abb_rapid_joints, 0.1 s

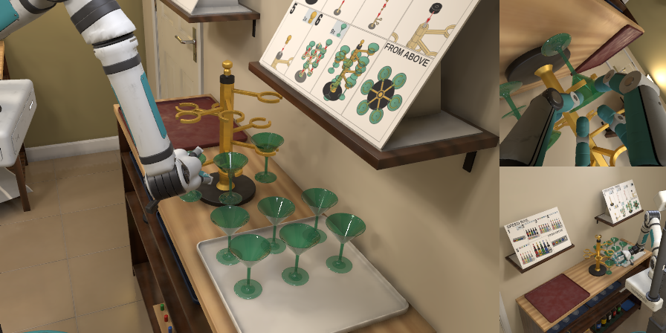R joints 30 49 112 68 71 -162, 520 -7 998, 24 88 -42, 10 41 91, 30, tips 0 -12 147, 35 -11 146, 16 23 147, -17 23 146, -35 -11 147. Torso joints 808. Base. Camera 417 -1045 1587, 21 85 -49, 97 -23 4
MoveAbsJ [29.7,49.3,112.1,68.4,71.1,-161.7], vmax, fine, tool0;
g_MoveTo 29.7;
Set_thumb [0.0,-12.3,146.8];
Set_index [35.1,-11.4,146.2];
Set_middle [16.3,23.1,146.5];
Set_ring [-16.5,22.6,146.4];
Set_little [-35.0,-11.5,146.6];
Set_torso [807.6];
Set_base [0.0,0.0,0.0];

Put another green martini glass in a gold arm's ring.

MoveAbsJ [32.2,47.9,111.7,65.5,72.6,-160.3], vmax, fine, tool0;
g_MoveTo 30.1;
Set_index [35.2,-11.5,146.2];
Set_middle [16.4,23.1,146.5];
Set_ring [-16.6,22.7,146.4];
Set_little [-35.1,-11.6,146.6];
Set_base [0.2,-0.1,0.0];
